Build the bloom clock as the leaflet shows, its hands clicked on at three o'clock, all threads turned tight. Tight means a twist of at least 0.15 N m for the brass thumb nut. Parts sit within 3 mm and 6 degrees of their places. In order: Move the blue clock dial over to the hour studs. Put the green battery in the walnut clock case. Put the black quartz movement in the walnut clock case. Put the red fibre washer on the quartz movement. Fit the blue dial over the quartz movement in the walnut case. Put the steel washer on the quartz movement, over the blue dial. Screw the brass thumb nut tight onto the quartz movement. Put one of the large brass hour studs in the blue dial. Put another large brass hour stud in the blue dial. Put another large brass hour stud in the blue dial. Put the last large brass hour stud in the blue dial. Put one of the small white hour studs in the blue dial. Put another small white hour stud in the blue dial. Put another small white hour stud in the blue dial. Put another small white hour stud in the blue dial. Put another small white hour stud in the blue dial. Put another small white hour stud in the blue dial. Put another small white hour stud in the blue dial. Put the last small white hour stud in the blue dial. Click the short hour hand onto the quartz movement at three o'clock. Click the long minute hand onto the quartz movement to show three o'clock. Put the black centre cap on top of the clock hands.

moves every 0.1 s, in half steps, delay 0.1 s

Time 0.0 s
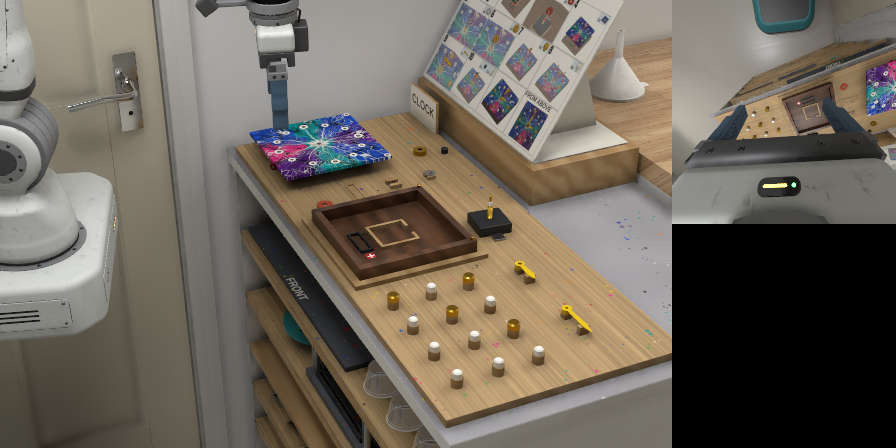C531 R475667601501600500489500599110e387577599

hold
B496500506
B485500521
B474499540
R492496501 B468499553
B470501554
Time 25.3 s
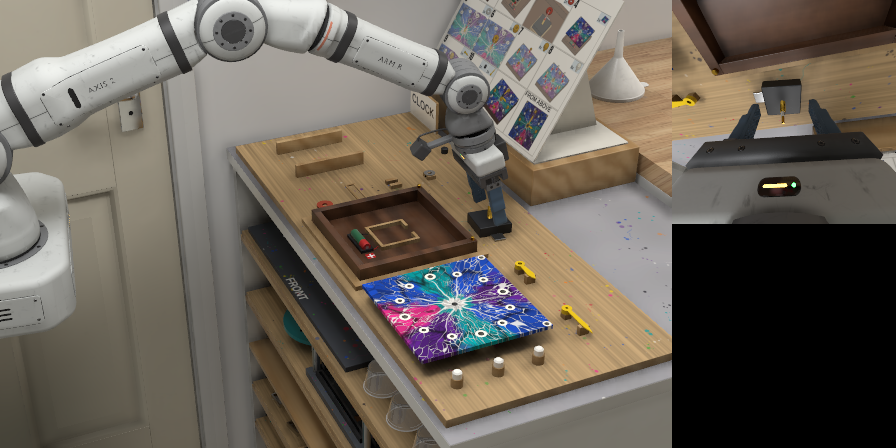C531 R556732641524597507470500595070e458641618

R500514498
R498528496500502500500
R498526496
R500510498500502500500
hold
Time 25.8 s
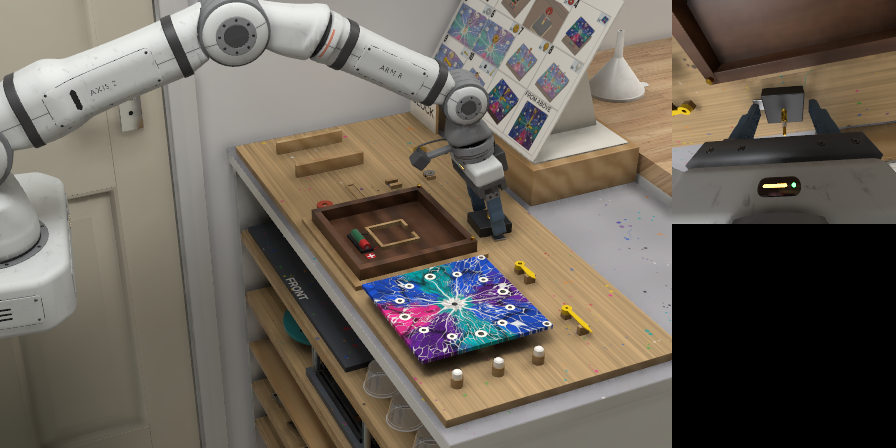C531 R556737641524597507471500596070e458643618

hold
R498500500500500500460
R498498500500500500460
R500498500500500500460
R500498500500500500460
R500500500500500500460
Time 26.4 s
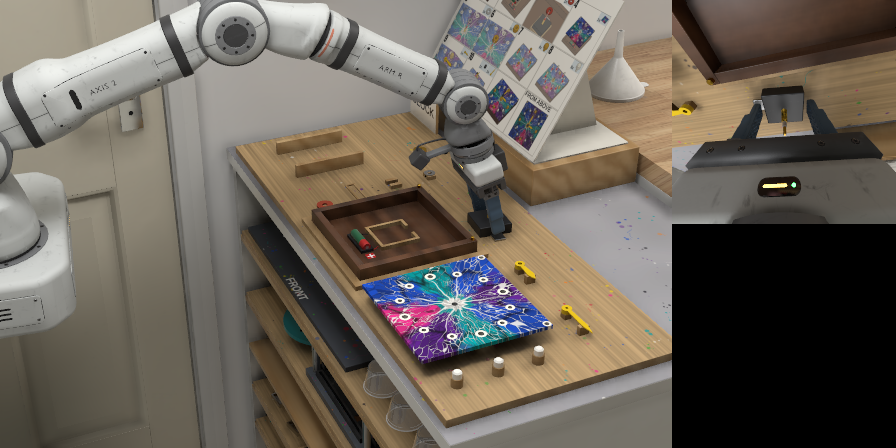C531 R556736641525597507472500596060e458643618

R500500500500500500490
R500496500500500500490
R498476500500500500490
R492452499500492500500
R465438495500458500500
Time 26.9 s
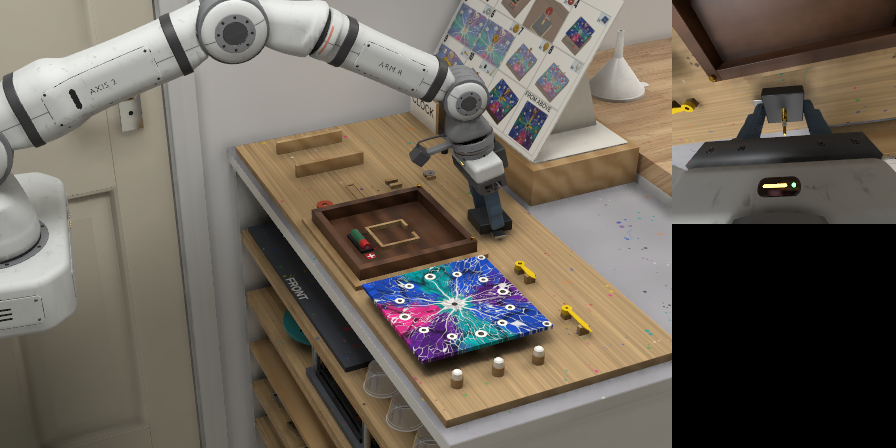C531 R556733641525597507471500596055e458642618

R437442489502420500500
R420462485502398500500
R416484483502392502500
R416502485500390502500
R414508483500386502500
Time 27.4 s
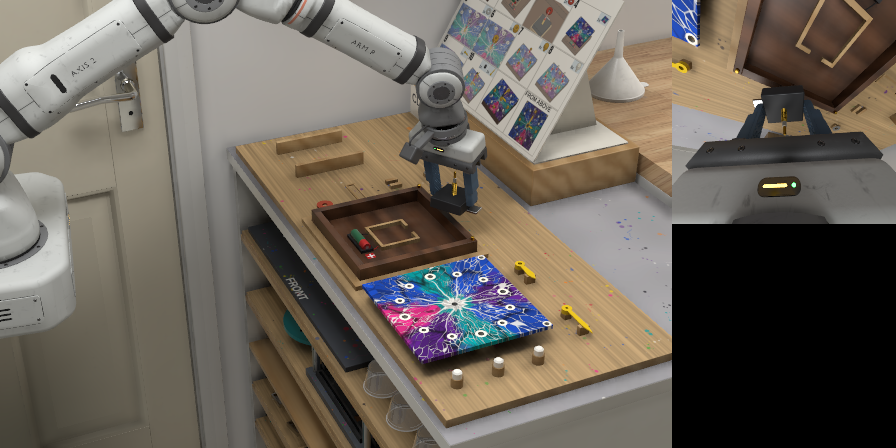C531 R539724638513597523413500549055e451625612

R410516482502388500500
R410528480502394502500
R426534482500420502500
R449534486500450500500
R473522492500476500500
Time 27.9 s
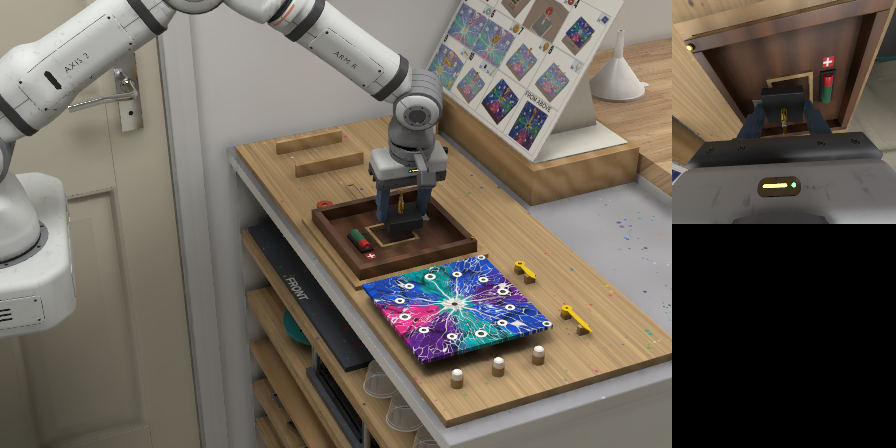C531 R519730633491597524406500467055e448620609

hold
hold
hold
hold
R500502500498502496500
R500504500495502486500
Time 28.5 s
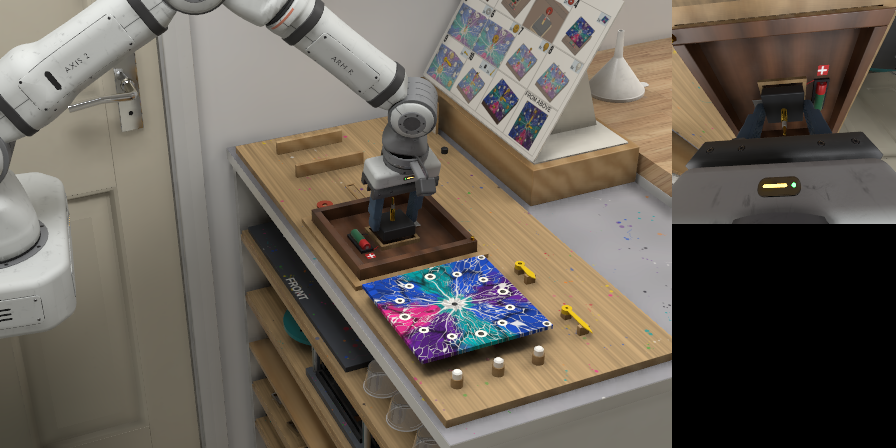C531 R517732632490597524408500461055e448620609

R500506500495502484500
R500504500497500490500
R498504502
R494502503
R492504503500500504500
